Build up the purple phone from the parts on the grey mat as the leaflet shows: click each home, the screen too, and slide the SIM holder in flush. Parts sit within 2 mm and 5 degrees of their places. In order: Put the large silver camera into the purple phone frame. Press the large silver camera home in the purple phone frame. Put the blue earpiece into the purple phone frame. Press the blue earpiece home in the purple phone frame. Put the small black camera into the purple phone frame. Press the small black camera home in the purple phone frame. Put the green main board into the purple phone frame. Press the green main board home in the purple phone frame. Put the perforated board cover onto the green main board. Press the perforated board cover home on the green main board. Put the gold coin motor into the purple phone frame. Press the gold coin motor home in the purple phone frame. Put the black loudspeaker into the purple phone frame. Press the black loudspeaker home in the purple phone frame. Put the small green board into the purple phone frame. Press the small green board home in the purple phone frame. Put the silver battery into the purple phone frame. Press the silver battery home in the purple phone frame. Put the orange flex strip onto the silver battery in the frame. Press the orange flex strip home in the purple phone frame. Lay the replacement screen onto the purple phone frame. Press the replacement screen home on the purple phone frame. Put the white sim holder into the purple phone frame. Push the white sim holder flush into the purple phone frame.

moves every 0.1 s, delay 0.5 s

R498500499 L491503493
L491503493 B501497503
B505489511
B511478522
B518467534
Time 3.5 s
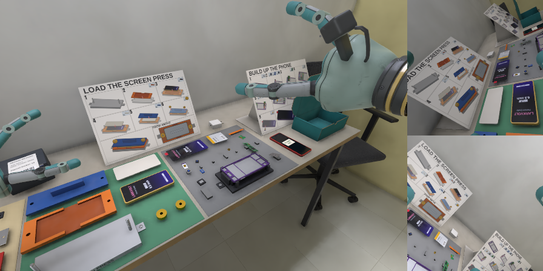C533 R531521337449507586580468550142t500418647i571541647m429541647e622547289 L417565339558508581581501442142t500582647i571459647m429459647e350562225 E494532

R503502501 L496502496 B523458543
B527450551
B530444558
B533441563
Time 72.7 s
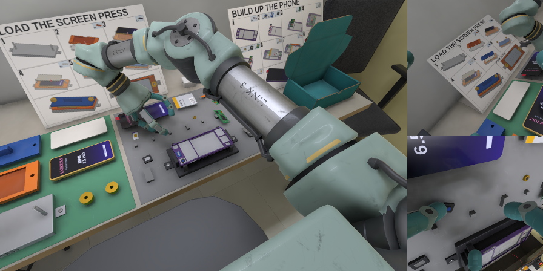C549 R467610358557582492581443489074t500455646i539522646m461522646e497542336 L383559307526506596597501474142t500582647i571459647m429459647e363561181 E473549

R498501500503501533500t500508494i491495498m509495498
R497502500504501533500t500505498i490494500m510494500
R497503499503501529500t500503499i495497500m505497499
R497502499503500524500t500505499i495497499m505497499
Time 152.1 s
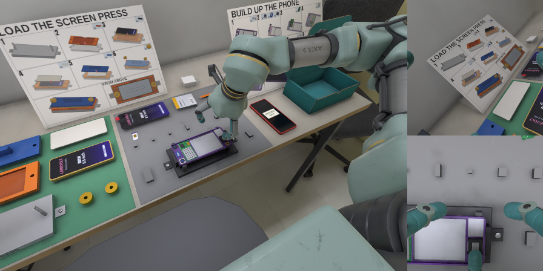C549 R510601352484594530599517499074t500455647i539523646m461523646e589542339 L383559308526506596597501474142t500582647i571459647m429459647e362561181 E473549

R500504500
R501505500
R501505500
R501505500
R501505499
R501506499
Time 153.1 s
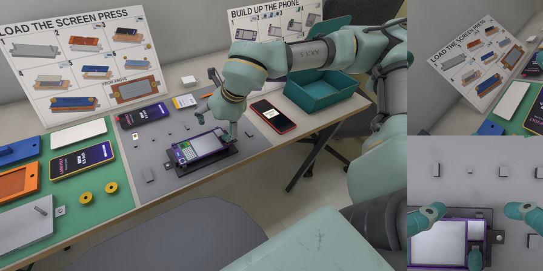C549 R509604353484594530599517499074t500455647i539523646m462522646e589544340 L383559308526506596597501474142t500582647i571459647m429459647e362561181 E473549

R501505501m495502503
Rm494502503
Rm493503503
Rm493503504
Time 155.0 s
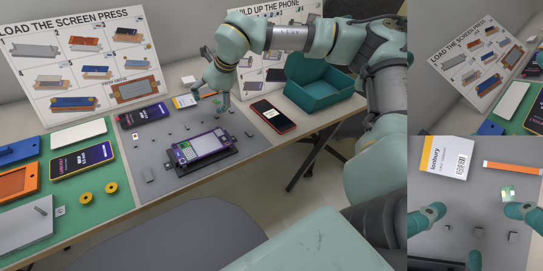C549 R505603385480594527598517512074t500455647i539523646m461522647e581545343 L383559308525506597597501474142t500582647i571459647m429459647e362561181 E473549

R499503512
hold
hold
hold
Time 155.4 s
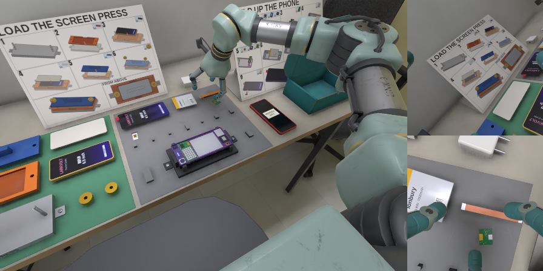C549 R503606402478594526597517520074t500455647i539523646m461522647e573547346 L383559307525506596597501474142t500582647i571459647m429459647e362561180 E473549

R501505499
R501510499500499500500
R501514499
R502514498
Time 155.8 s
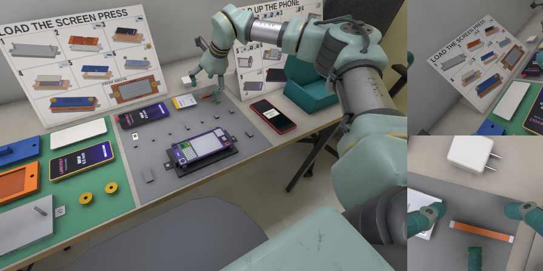C549 R502607407478594526596517521074t500455647i539523646m461522647e570548347 L383559307526506596597501474142t500582647i571459647m429459647e362561180 E473549

R504510496500500501500
R507506493
R509501491
R509500490
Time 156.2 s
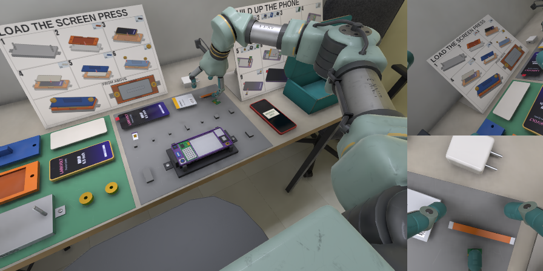C549 R502610407478594526596517522074t500455647i539523646m461522647e570549347 L383559307526506596597501474142t500582647i571459647m429459647e362561180 E473549

R507500493m497502501
Rm496503501
R502500498m495503501
Rm494504501
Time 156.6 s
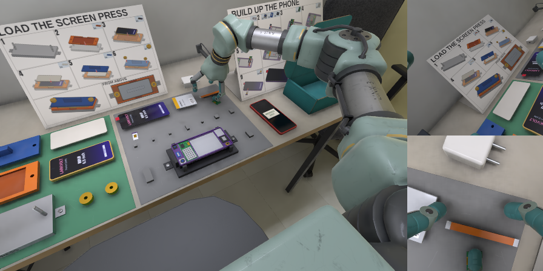C549 R504613405477594526596517522072t500455647i539523646m464521646e573551347 L383559308526506596597501474142t500582647i571459647m429459647e362561181 E473549

hold
Rm493505501
R502498497498502499500t500507494i493496492m504498491
R504495494495506499500t500511490i490494488m508495487
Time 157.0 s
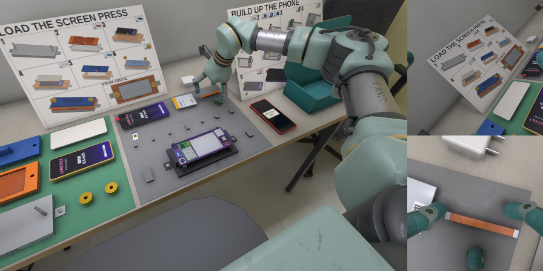C549 R505613404477594526596517522072t500455647i539523646m464520646e575551346 L383559308526506596597501474142t500582647i571459647m429459647e362561181 E473549

R506492492492511498500t500512487i490494488m510494488
R508492489489516496500t500511491i491494492m509494493
R510494486487520494500i497498497m503498498
R511496485485523493500i497498499m504498499
R512498484485523493500t500503500i497498500
R511499485487522493500t500498502i491495496m509495496
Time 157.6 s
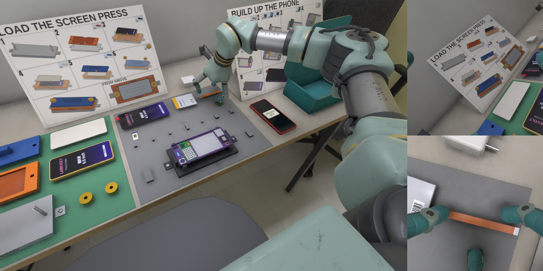C549 R506612403479595524597517518055t500464639i530518638m470517637e574550346 L383559308526506596597501474142t500582647i571459647m429459647e362561180 E473549

R510500487489519493500t500494502i498499500m501499500
R508501489491516493500t500504498i497499499m502499499
R506500492494512495500t500504498i503502502m497502502
R504500495i502501501
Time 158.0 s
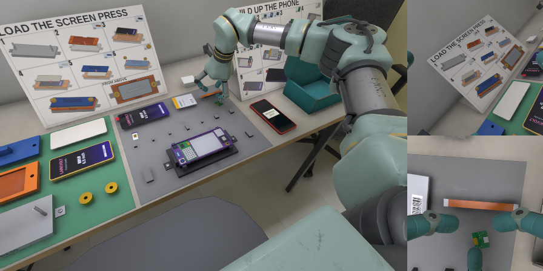C549 R509611398489598513599512494040t500473633i525514633m476514633e571547347 L383559308526506596597501474142t500582647i571459647m429459647e362561181 E473549

hold
hold
hold
R501505499499499499500
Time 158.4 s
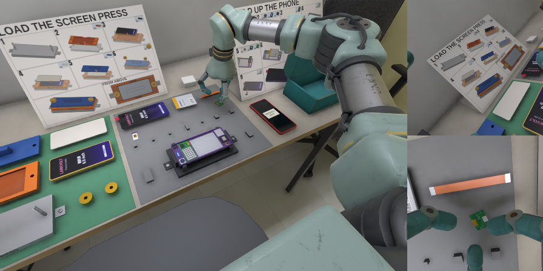C549 R512612394498600502596503472034t500473633i520512631m480512631e567546348 L383559307526506596597501474142t500582647i571459647m429459647e362561180 E473549

R501511498499498499500
R501518498
R501520498
R501518499
R501514499
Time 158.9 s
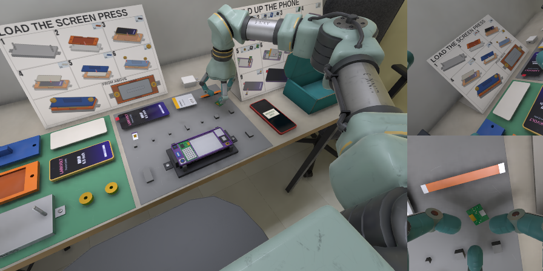C549 R513612393499600501595501468035t500475632i522513632m478513633e567545348 L383559307526506596597501474142t500582647i571459647m429459647e362561180 E473549

R501508499
hold
hold
Rt500504500i497498500m504498500
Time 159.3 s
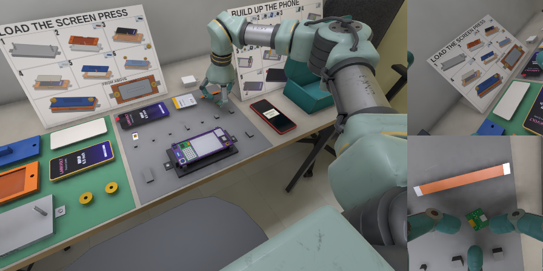C549 R513617393500600499595499470035t500475632i522513632m478513633e567549348 L383559307526506596597501474142t500582647i571459647m429459647e362561180 E473549

Rt500505500i496498500
Ri496498500m504497500
Rt500503500i496498500m504497500
Rt500503500i496498500m504498500
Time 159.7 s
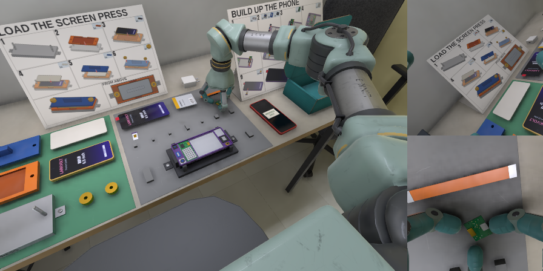C549 R513620393500600500595500470035t500475632i522513632m478513632e567550348 L383559307526506596597501474142t500582647i571459647m429459647e362561181 E473549

Rt500498500i499500500m501500500
Rt500500499i497498498m503499498
Rt500501498
hold
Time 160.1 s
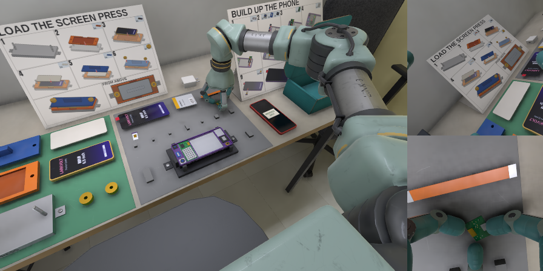C549 R513620393500600500595500470026t500480632i518511632m482510632e567550348 L383559308526506596597501474142t500582647i571459647m429459647e362561181 E473549

Rt500501500m502499499
Ri498499499
hold
hold
R500494495
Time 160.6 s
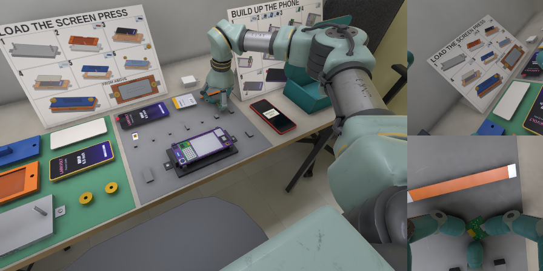C549 R513620393500600500595500470025t500479632i518510632m483509632e567550348 L383559308526506596597501474142t500582647i571459647m429459647e362561181 E473549

R500488489
R499481478500501500500
R499478467500503500500m502500499
R498478454500507500500
R497478444500511500500
R497480436500514500500
R497482433499516500500
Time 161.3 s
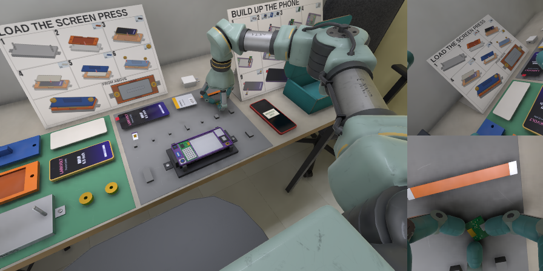C549 R513619391500600500595500470025t500479632i518510632m483509632e568548348 L383559307526506596597501474142t500582647i571459647m429459647e362561180 E473549

R497486437499515500500t500501499i497499499
R497490444499513500500
R498494455499509500500m503499498
R499498465499506500500i497498498
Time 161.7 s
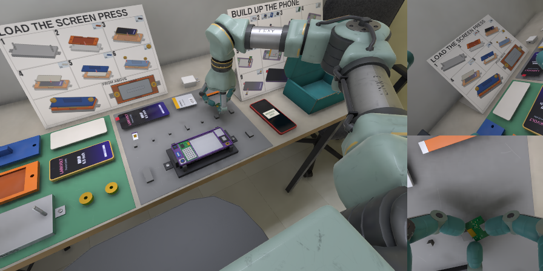C549 R512612377500600500593500462025t500479632i518510632m483509632e576545345 L383559307526506596597501474142t500582647i571459647m429459647e362561181 E473549

R500500478
Ri498499498m502500499
hold
Ri498499499
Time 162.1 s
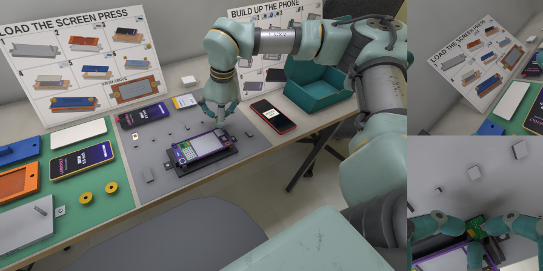C549 R510608357500600500585500448025t500479632i518510632m483509632e579545344 L383559308526506596597501474142t500582647i571459647m429459647e362561181 E473549

hold
hold
R500499500501501500500m501499499
R500500500
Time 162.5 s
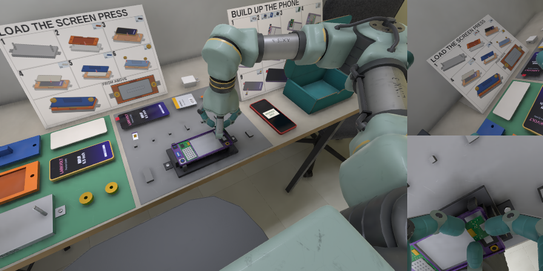C549 R510608350500600500583499445025t500479632i518510632m483509632e580545344 L383559308526506596597501474142t500582647i571459647m429459647e362561181 E473549

R500502500501502500500
R500505499
R500506499
R501507499500501501500
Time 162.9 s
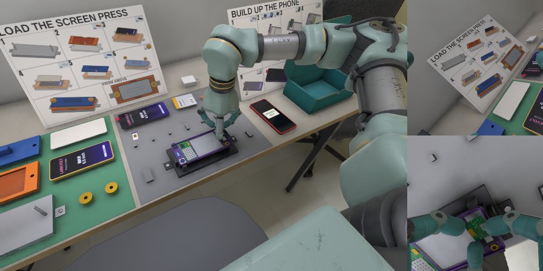C549 R510608350500600499583499445025t500479632i518510632m483510632e580545344 L383559308526506596597501474142t500582647i571459647m429459647e362561181 E473549

hold
R501502500
hold
hold
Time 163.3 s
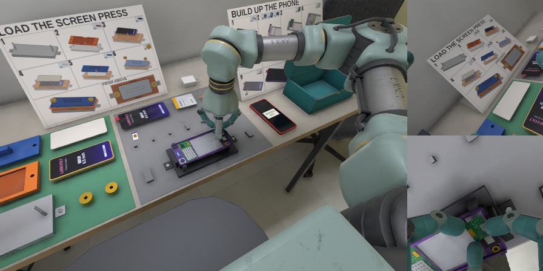C549 R510609350500600500582500443025t500479632i518510632m483509632e579546344 L383559308526506596597501474142t500582647i571459647m429459647e362561181 E473549

hold
Ri498499499m501500500
R501499499t500500499i499500500
Rt500499500i501500500m499500500
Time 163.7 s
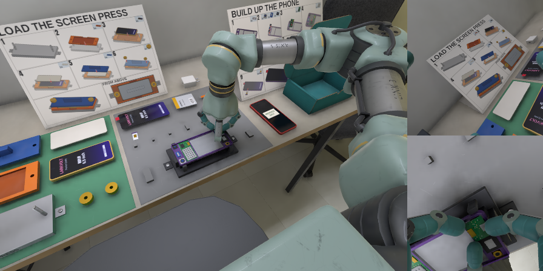C549 R510610350500600500582500442025t500479632i518510632m483509632e580547344 L383559308526506596597501474142t500582647i571459647m429459647e362561181 E473549

Rt500497500i502501500m498501500
Rt500496501i504502500m496502500
Rm496503500
Rt500498500i503502500
Rt500499500
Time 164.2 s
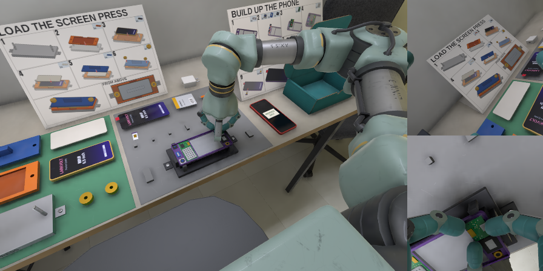C549 R510610350500600500582500443025t500479632i518510632m483509632e580547344 L383559308526506596597501474142t500582647i571459647m429459647e362561181 E473549

Rt500499500
hold
R501498500
R501493500
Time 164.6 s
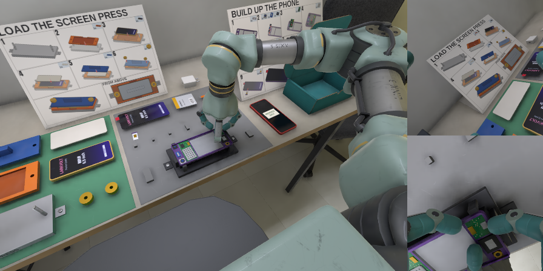C549 R510610350500600500582500443033t500475632i521512632m479512632e580547344 L383559308526506596597501474142t500582647i571459647m429459647e362561181 E473549

R501487502501500500500
R502481506504500500500
R503477511507500499500
R504478513512500499500
R504482514515500499500
R503487513518500499500
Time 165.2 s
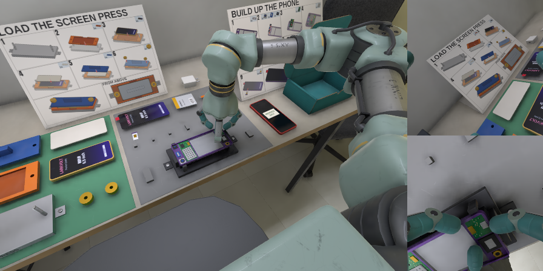C549 R510609350500600500582500443035t500474632i522513632m478512632e580546344 L383559308526506596597501474142t500582647i571459647m429459647e362561181 E473549

R503491512519500498500e497489500
R503495510518500498500e496489500
R502497507515500499500e496491500
R502499504510500499500e496498501
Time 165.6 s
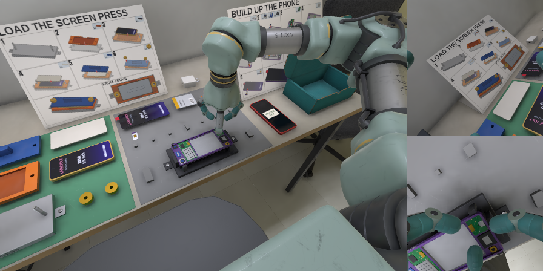C549 R511603355501599511582506443035t500474632i522513632m478512632e580542343 L383559308526506596597501474142t500582647i571459647m429459647e362561181 E473549

Re498500501
hold
R501499500
hold
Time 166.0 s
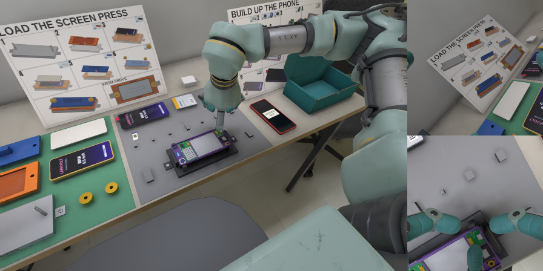C549 R511601359503595530582515445035t500474632i522513632m478512632e580539343 L383559308526506596597501474142t500582647i571459647m429459647e362561181 E473549

hold
R501500499t500493502i507504503m492505503
R501501499t500489507i514508512m485509512
R501502499t500483514i515509514m484509514
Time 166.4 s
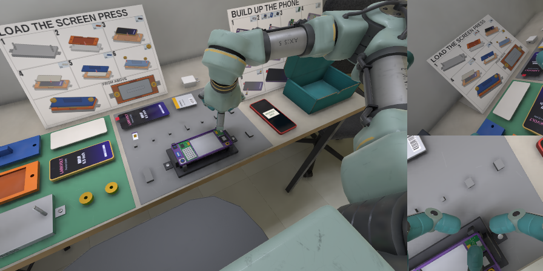C549 R511600360503594534582517446035t500474632i522513632m478512632e580538343 L383559308526506596597501474142t500582647i571459647m429459647e362561181 E473549

R501502500t500488511
hold
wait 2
Rt500498500
hold
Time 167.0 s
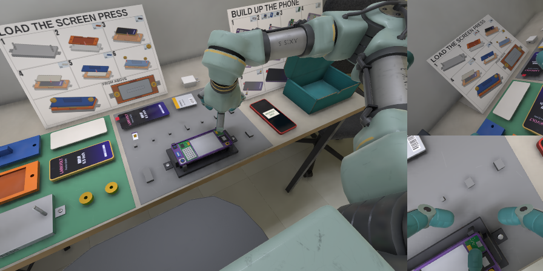C549 R511601360503594534582517446068t500460643i537521645m463521645e579539343 L383559308526506596597501474142t500582647i571459647m429459647e362561181 E473549

hold
R501500499
R501502499
R501503498
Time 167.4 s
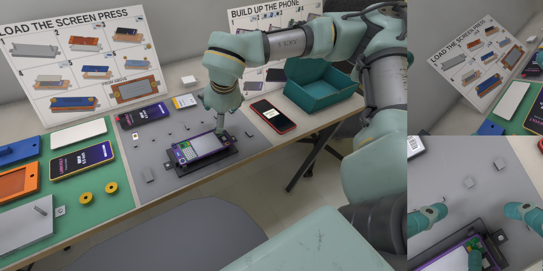C549 R511601360503594534582517446074t500455647i539522647m461522647e579539343 L383559308526506596597501474142t500582647i571459647m429459647e362561181 E473549

R501504499
R501504499
R501505499
R501506499
R501506499
R501507500
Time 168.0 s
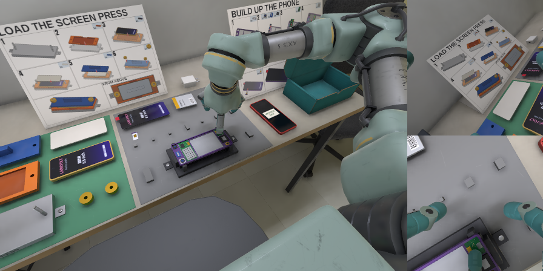C549 R511602360503594534582517446074t500455647i539522647m461522647e579539343 L383559308526506596597501474142t500582647i571459647m429459647e362561181 E473549

R502508501m498501501
R502509501
Rm496502502
R502507502m494502503
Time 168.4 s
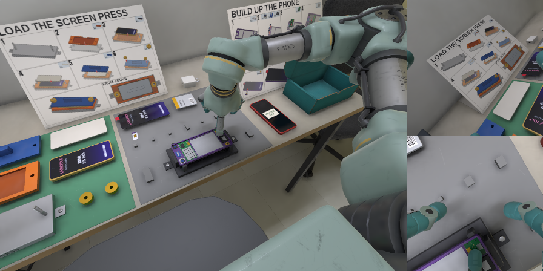C549 R511604360503594534582517446073t500455647i539522647m463522646e579540344 L383559308526506596597501474142t500582647i571459647m429459647e362561181 E473549

Rm493503503
Rm492503504
Rm491504504
R502504503t500496500i503502500m487506504
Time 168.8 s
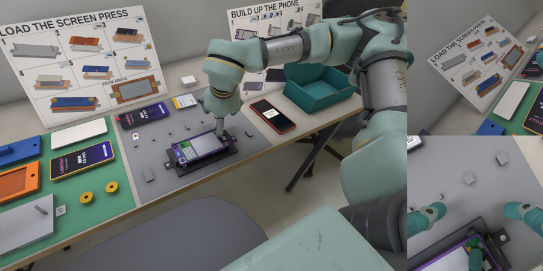C549 R511605360503594533582517446071t500455647i539522647m465521644e579541344 L383559308526506596597501474142t500582647i571459647m429459647e362562182 E473549

R500496504501502501500t500493500i506503500m482508503
R497488508500505502500t500494500m480509502
R489487516498513504500m480509501
R480490525495522507500m483507500
R472495533493529509500m498500499
R468500538491533510500m508496499
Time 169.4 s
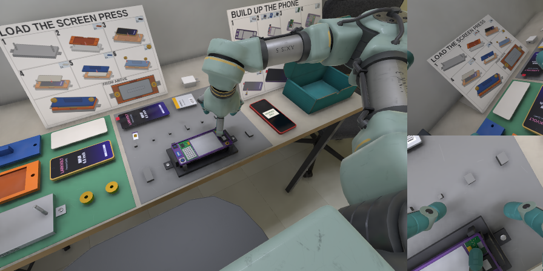C549 R511604360503594533582517446074t500453647i540523647m464522646e579541344 L383559308526506596597501474142t500582647i571459647m429459647e362562182 E473549

R466504540490535510500m510495499
R466505541489536509500m508497500
R466506541489536508500
R466506540490536506500m502499500
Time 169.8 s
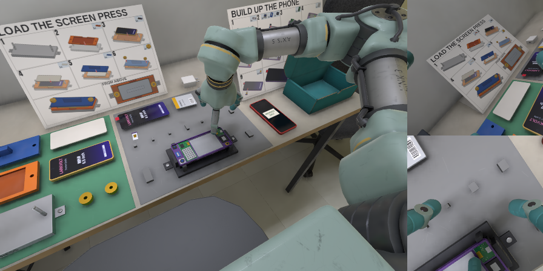C549 R507601365503596529572518433095t500449647i544525647m444531648e574541345 L383559308526506596597501474142t500582647i571459647m429459647e362561181 E473549

R468506537491534505500
R471505534491531504500
R477505528493526503500
R482503523494521502500
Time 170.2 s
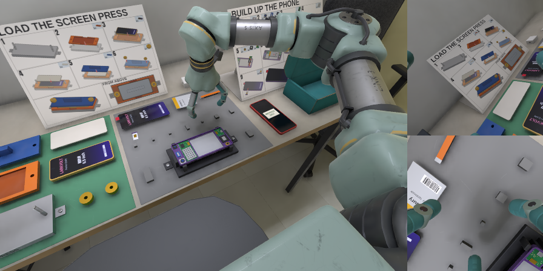C549 R496603378502599516539514409088t500449647i544525647m454526647e561545349 L383559308525506597597501474142t500582647i571459647m429459647e362561181 E473549

R489502514497513501500
R495500507
hold
hold
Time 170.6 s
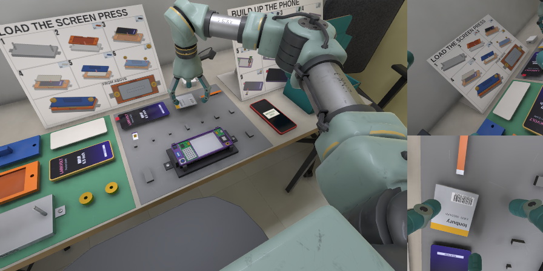C549 R486605390501600504502504400087t500448647i544525647m455525647e544548351 L383559307525506597597501474142t500582647i571459647m429459647e362561180 E473549

hold
hold
R502505499500501500500
R502512499500502500500
